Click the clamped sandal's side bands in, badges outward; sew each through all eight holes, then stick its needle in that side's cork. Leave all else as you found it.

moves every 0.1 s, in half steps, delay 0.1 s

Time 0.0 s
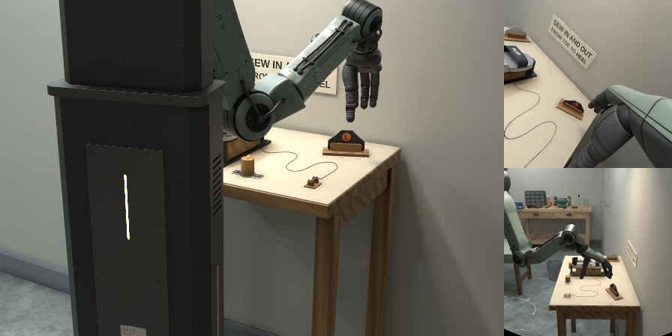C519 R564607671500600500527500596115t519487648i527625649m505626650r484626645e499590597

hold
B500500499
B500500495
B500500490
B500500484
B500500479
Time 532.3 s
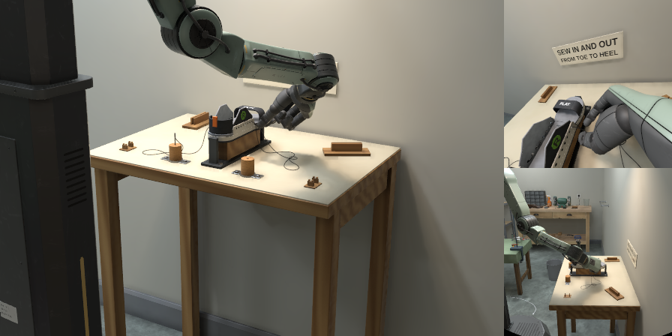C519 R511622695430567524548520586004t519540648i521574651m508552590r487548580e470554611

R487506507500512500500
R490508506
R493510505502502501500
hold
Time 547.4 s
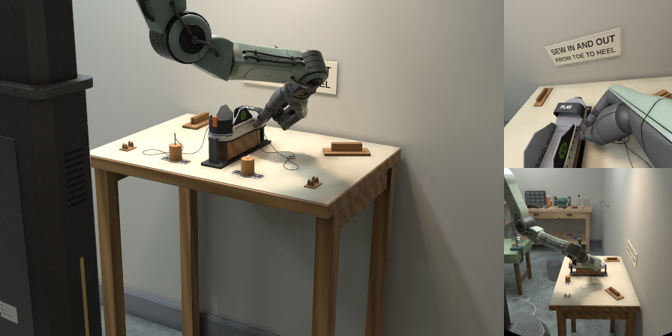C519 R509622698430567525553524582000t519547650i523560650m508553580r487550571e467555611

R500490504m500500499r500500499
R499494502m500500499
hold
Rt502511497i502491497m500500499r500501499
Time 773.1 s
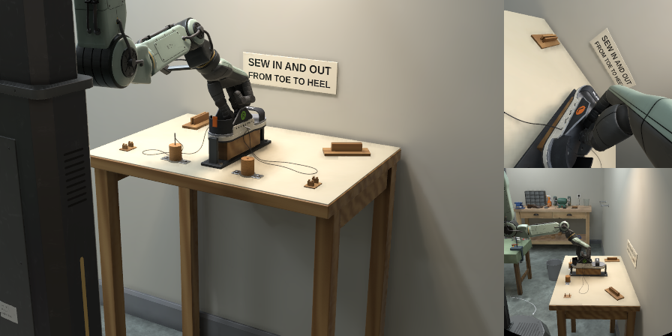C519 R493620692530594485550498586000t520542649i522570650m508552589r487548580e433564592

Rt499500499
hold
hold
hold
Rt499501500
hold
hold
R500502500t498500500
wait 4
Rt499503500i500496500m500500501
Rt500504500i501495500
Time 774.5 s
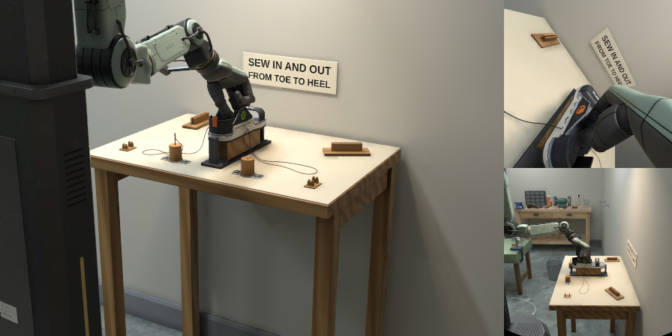C519 R493620692531594484550498586000t520543648i522570650m508552589r487548580e433564592

Rt500505500i501494500
Rt500504500i501493499
Rt500504500
Rt500501500m500500499r500500499
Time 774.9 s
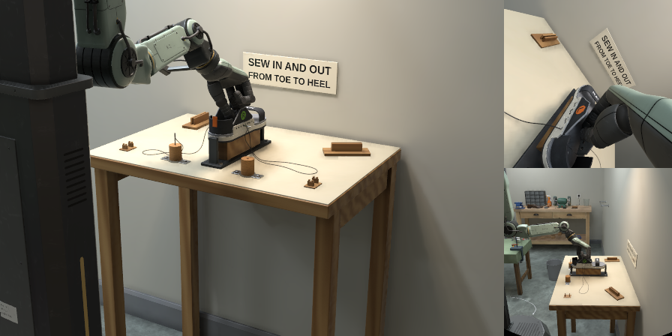C519 R493620692531594485550498586000t520548649i522565651m508552590r487548580e433564592

Rt500501499m500500498
Rt500501499i501497499m500500497r500500498
hold
hold
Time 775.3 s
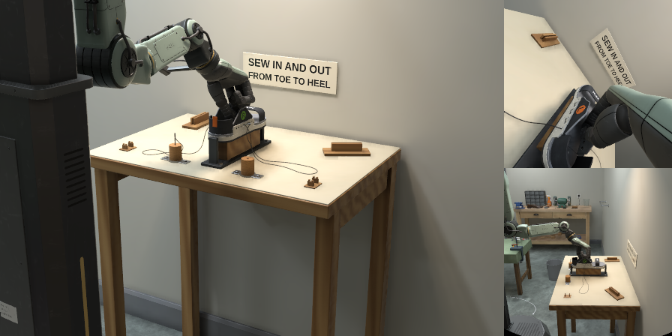C519 R493620692531594484550498586000t520549648i522563650m508552587r487548578e433564592

hold
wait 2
Rt500499500i500499500
Rt499496500i499503500m500500501r500500501
R499500497t500494501i499506500m500500503r500500502
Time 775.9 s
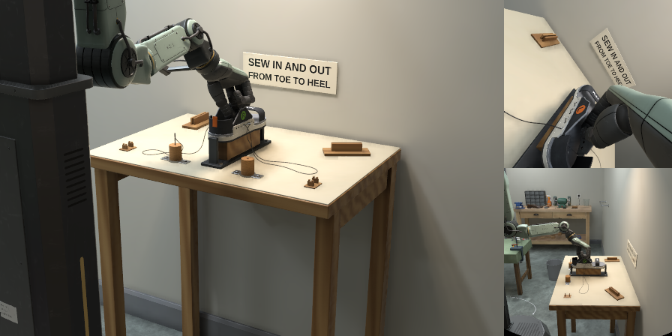C519 R493620692531594484550498586000t520549648i523563650m508552587r487548577e433564592

Rt500494501i499507500
Ri499507500
Rt499496500
Ri500502500
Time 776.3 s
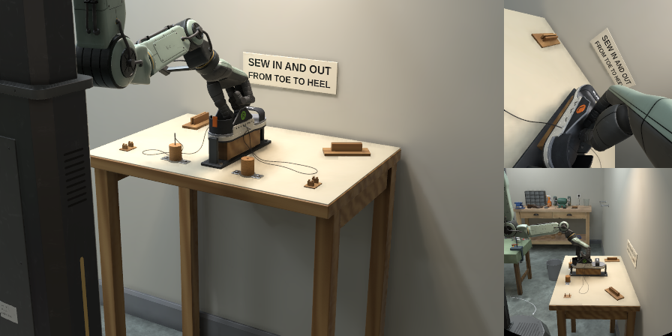C519 R493620692531594484550498586000t520544649i521570650m508552590r487548579e433564592

Ri500499500
hold
Rt499500500m500500499
Rt499501500m500500498r500500499
Rt500502500r500500498
Rm500500498
hold
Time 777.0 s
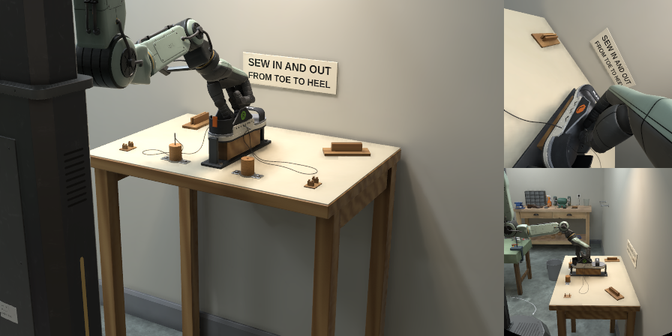C519 R493620692531594484550498586000t520543648i521570650m508552588r487548578e433564592

Rt500500501m500500502r500500502
Rt499500500
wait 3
R499502502
hold
Rt501500500
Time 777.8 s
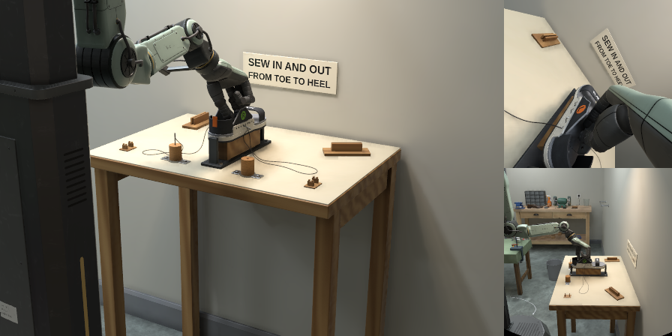C519 R493620692531594484550498586000t519542649i521570650m508552590r487548580e433564592

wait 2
Rt501503500i500498500
Rt501505500i501496500
Rt501500500
Ri501495500
Ri500496500
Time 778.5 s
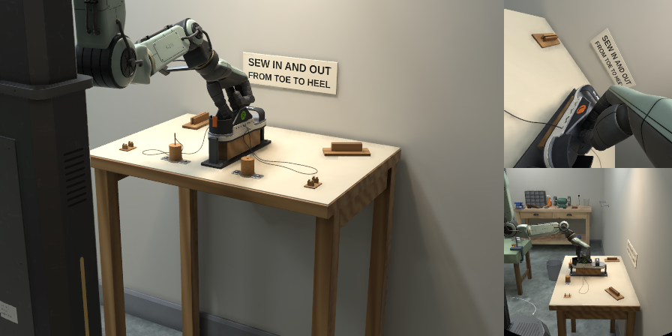C519 R492620692531594484550498586000t519543649i522566650m508552590r487548580e433564592

Rt500503499i500499499
Rt500504499i500500499m500500498r500500499
R501502498498500499500r500500498
Rt500502500m500500498
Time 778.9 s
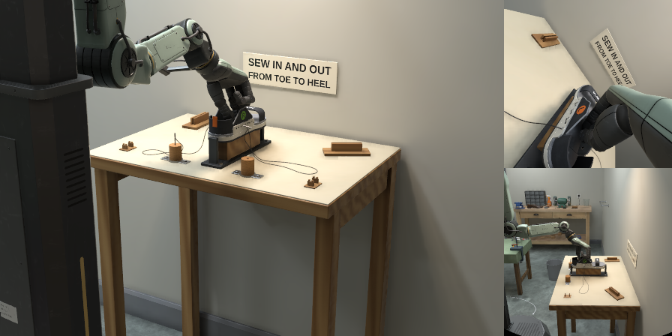C519 R493620692531594484550498586000t520545648i522565650m508553589r487548580e433564592

hold
Rm500500499r500500499
hold
R498498499
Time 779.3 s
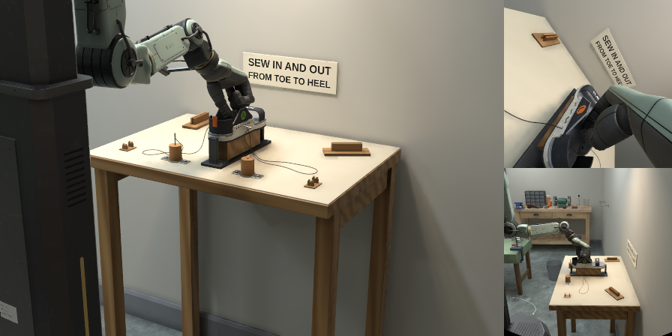C519 R493620692531594484550498586000t520546648i522565650m508553587r487548577e433564592

hold
hold
hold
hold
hold
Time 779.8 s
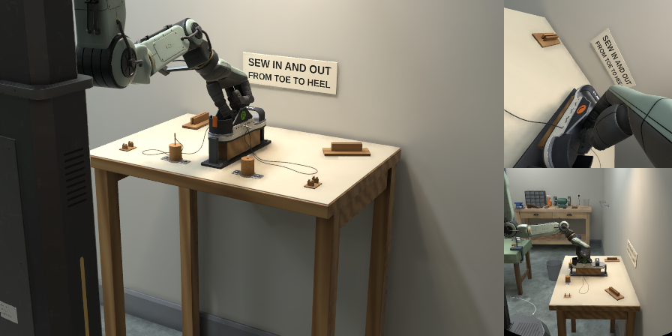C519 R492620692531594484550498586000t520546648i522565650m508553587r487548577e433564592

R499498502
R498498504
hold
hold
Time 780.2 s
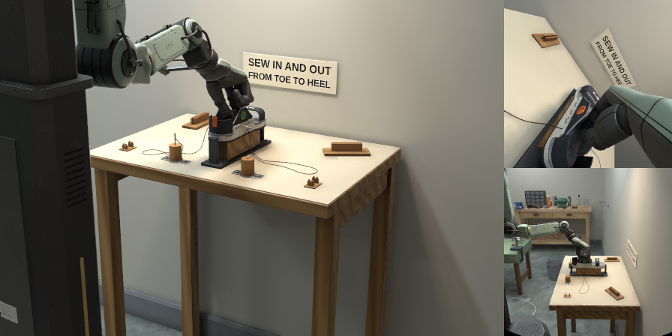C519 R492620692531594484550498586000t520546648i522565650m508553587r487548577e433564592

hold
hold
Rt500499500i500502500m500500501r500500501
Rt500497500i500504500m500500502r500500502
Ri499504501m500500503r500500503
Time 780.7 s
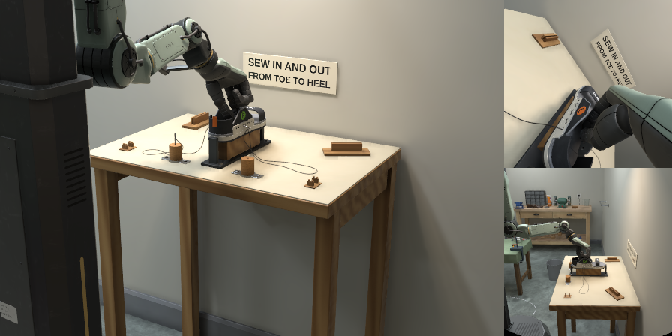C519 R492620692531594484550498586000t520546648i522566650m508552587r487548578e433564592

Ri499503501r500500502
Rt500499500
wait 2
R494476503
R490450506
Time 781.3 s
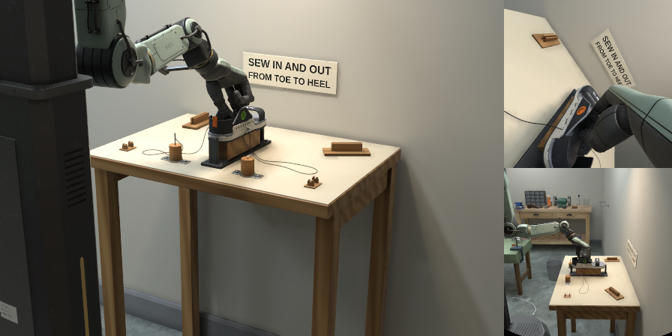C519 R492620692531594484550498586000t520543648i521570651m508553590r487548580e433564592

R499432502501500503500
R513432493503500506500
R534460480510502515500
R553496470515504522500t500498501i500502500
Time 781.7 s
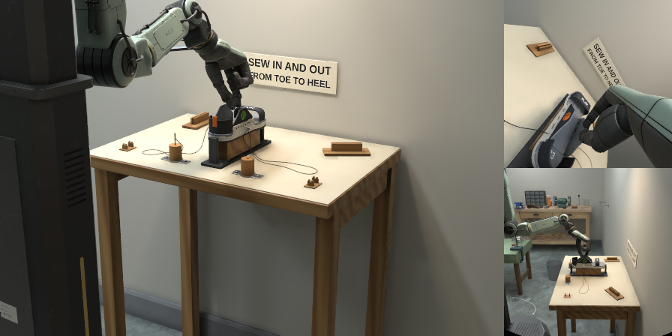C519 R492608693530594485550498587000t520543648i521570651m508553590r487548580e434564593

R550522471520504527500
R538534480521504528500t500498500
R529540484521504528500
R524536486519504524500
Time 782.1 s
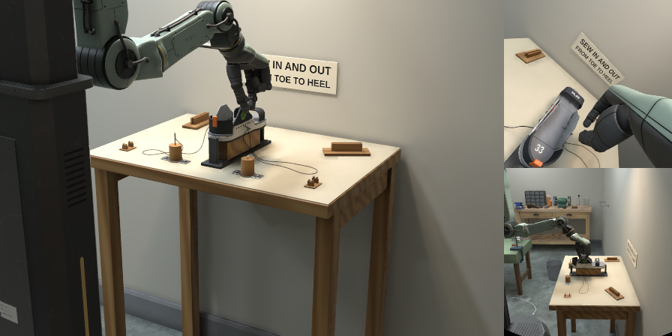C519 R501610687510599498553496585001t519541649i521571650m508553590r487548580e434564591

R514520492513504514500
R505506498
hold
hold
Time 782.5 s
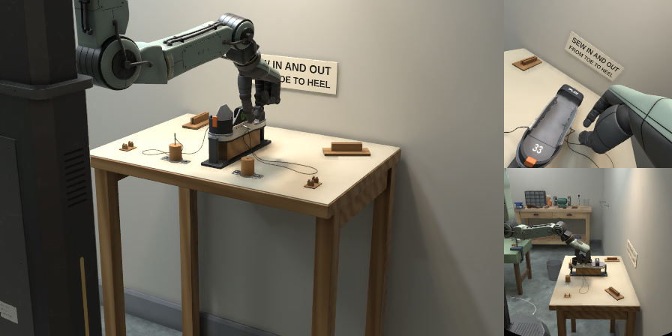C519 R504615686498600508556495583002t519541648i521571650m508553590r487548580e435564591

hold
hold
hold
R501504498503500511500
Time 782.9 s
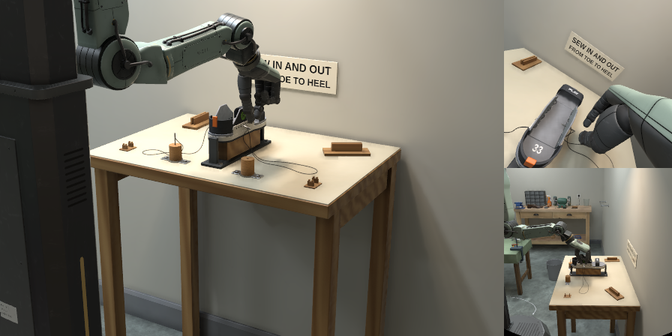C519 R504615686498600507556495583002t519541648i521571650m508553590r487548580e435564591

R503508499506500522500
R506508501508500527500
R504510500510498528500
R504510500510498528500
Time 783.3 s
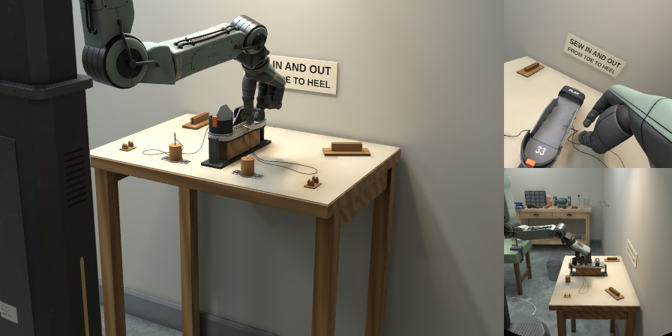C519 R504616686482598512556500583002t519541648i521571650m508553590r487548580e438564593

R504510500508500527500
R504508500508500527500
R502510501508500527500
R504510502508500527500
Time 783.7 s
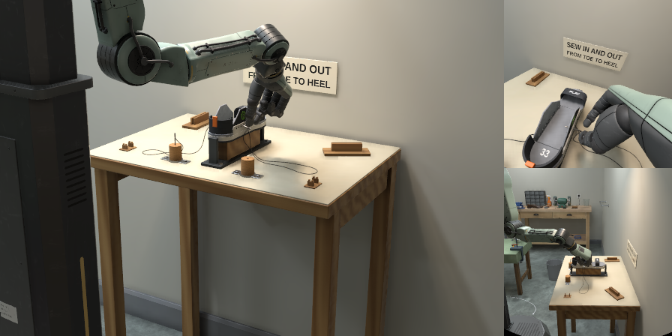C519 R504618686464592517555506584002t519541648i521571650m508553590r487548580e444563597

R504512500508498527500
R504510500509498525500
R504510502509500525500
R502512501508500527500
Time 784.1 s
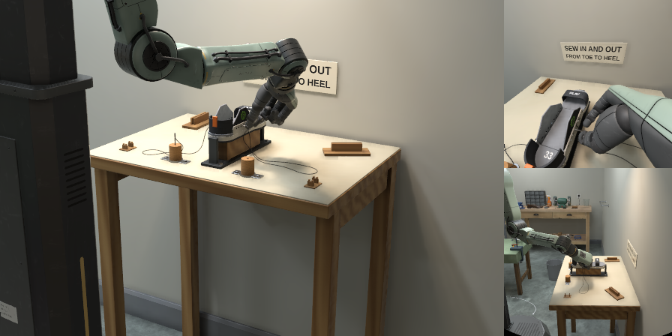C519 R504620687446581522552511585002t519541648i521571650m508553590r487548580e451562600

R502512501508500527500
R496514503507500520500
R491516504503500511500
hold
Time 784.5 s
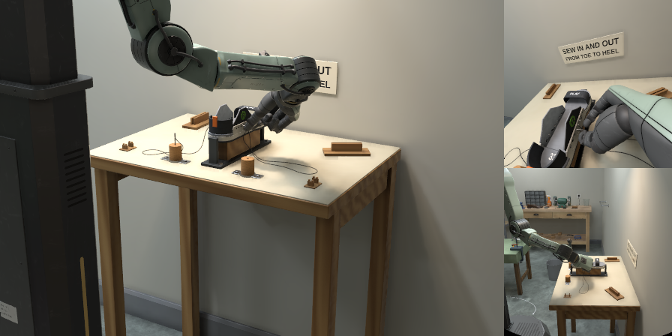C519 R503623688431567527549516586002t519541648i521572650m508553590r487548580e458560603

R496502500500500500500
R498500499
hold
hold
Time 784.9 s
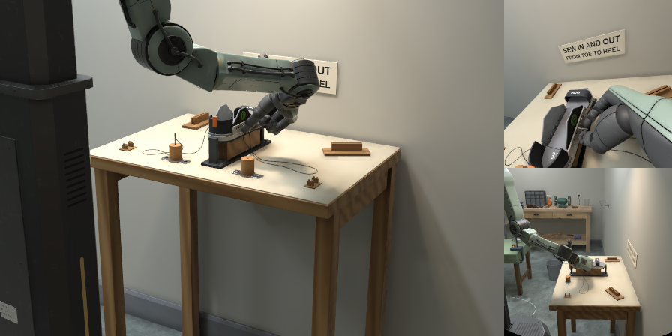C519 R502623688430567527549517586002t519541648i521572650m508553590r487548580e459559603

R501502503
hold
hold
Rt500501500i500497500
Rt500505500i500494500
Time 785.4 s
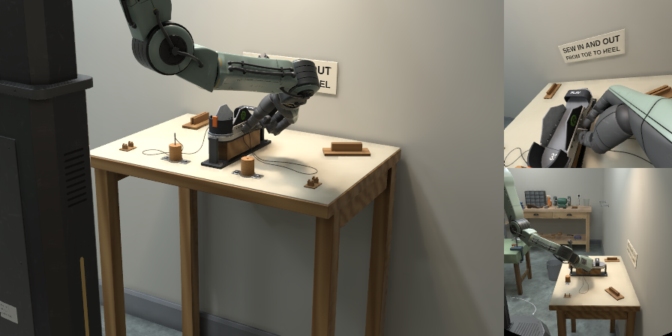C519 R502623688430567527549517586002t519541648i521572650m508553590r487548580e459559603

Ri501494500
Rt500504500i501493500
Rt500504500i501494499
Rt500501500i500498499
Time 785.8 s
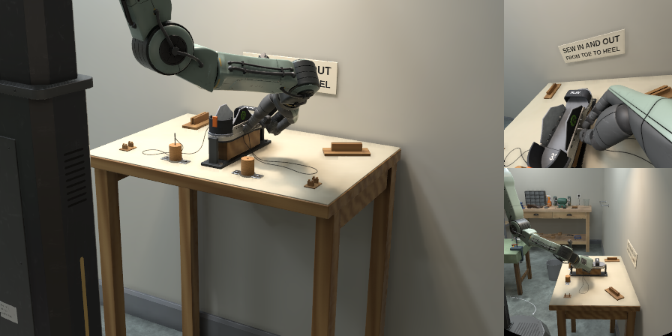C519 R502623688430567527549517586000t519545649i522566651m508553590r487548580e459559603

Rt501504498i501494498m500500498r500500499
Rt501506498i501493498m500499496r500500496
hold
Rm500500496r500500496
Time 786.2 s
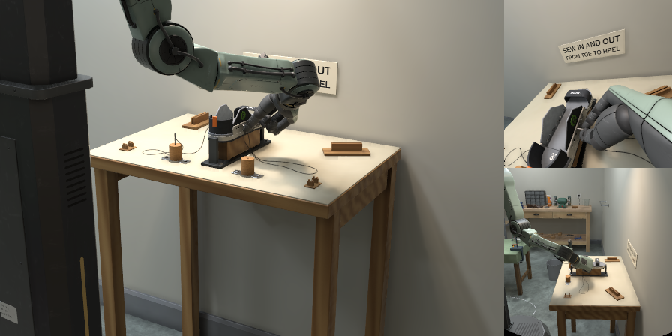C519 R502623688430567527549517586000t520545648i522564650m508552588r487548579e459559603

Rm500500496r500500497
Rm500500496r500500497
hold
Rm500501497r500501498
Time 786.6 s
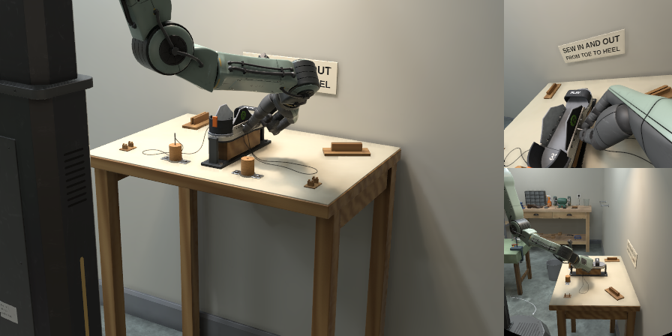C519 R502623688430567527549517586000t520545649i522563651m508552583r487548574e459559603

hold
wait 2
R500498500500502500500
R498498499499504497500
R497498501497504496500
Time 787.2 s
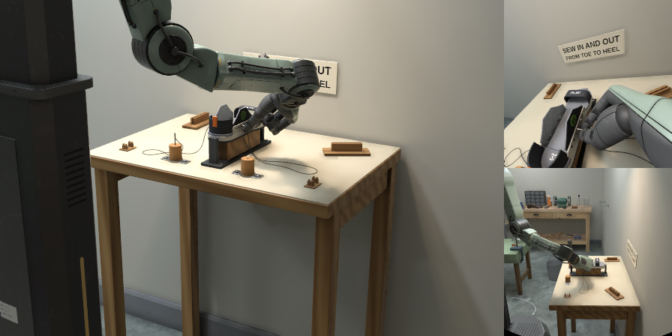C519 R502623688430567527549517585000t520545649i522563651m508553580r487549572e459559603

R497498501499504497500
hold
R500500500500502500500
hold
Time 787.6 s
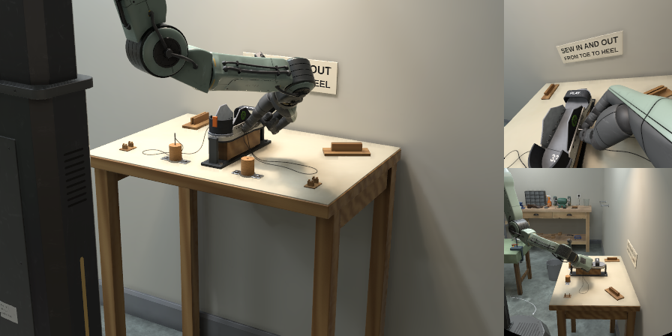C519 R502623688433568529552516584000t520545649i522563651m508553580r487549572e456560602

hold
hold
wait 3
R500502500
hold
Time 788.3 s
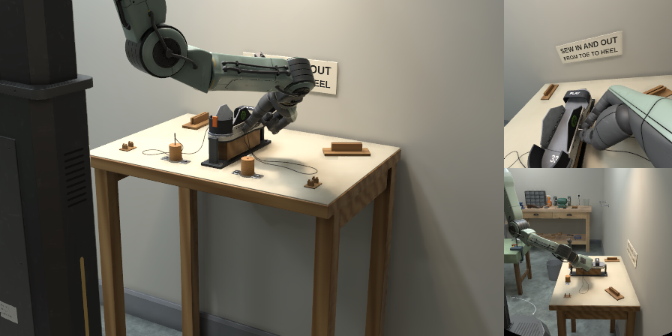C519 R502623688433568529553517583000t520545649i522563650m508553580r487549572e456560602

hold
hold
Rt500505499i501495499m500500501
Rt500502499i500500499m500500504r500500503
Rt500499500i499505500m500500507r500499506
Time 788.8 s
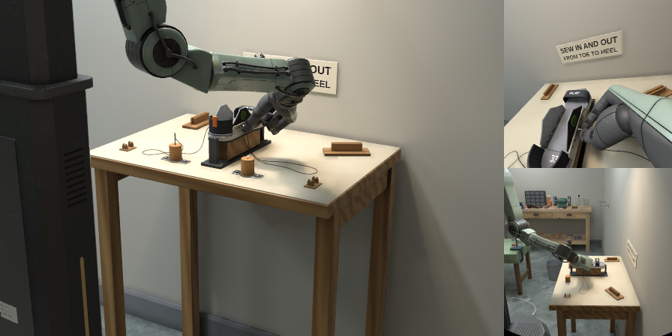C519 R502623688433568529553517583000t519545649i522563651m508553581r487549572e456560602

Rt500498500i499506500m500500508r500499507
Ri499506500
Ri500503500
Ri500501500
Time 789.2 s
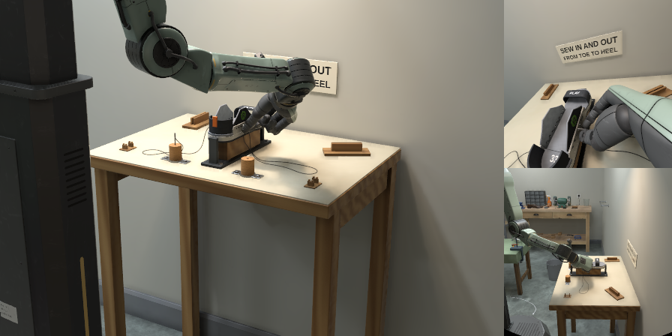C519 R502623688433568529553517583000t519543649i521570650m508553589r487548579e456560602

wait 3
R504494497
R509490496
R512490495
R509490496
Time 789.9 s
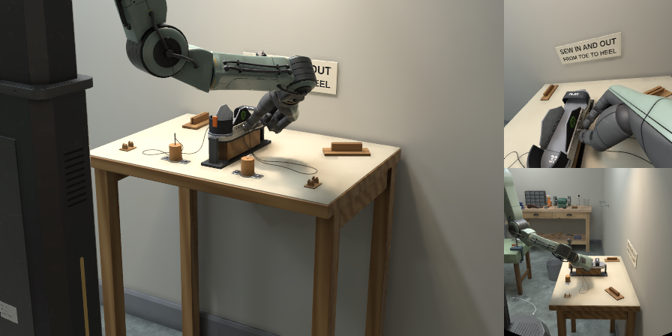C519 R504622688433568529553516583000t519543649i522570650m508553589r487548579e456560602

R506494497
R503498499
hold
hold
R497490501493498487500
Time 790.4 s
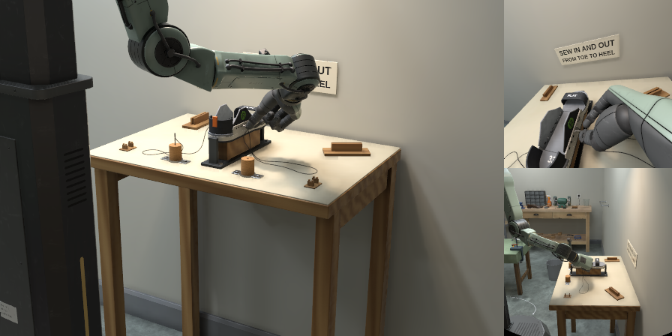C519 R505621687433568529553517583000t519543649i522570650m508553589r487548579e457560602

R496480500489496474500t500499500
R493476501488494468500
R493476501488494468500
R495476502488494468500
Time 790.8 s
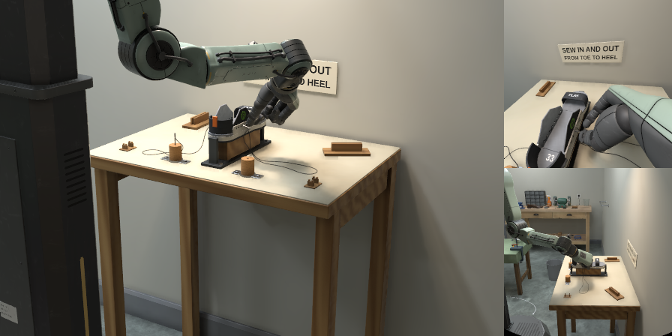C519 R504618687444580522553513584000t519543649i522570650m508553589r487548579e452562600

R495478502488494468500
R493478501488494468500
R490480501488494468500
R489480503488494468500
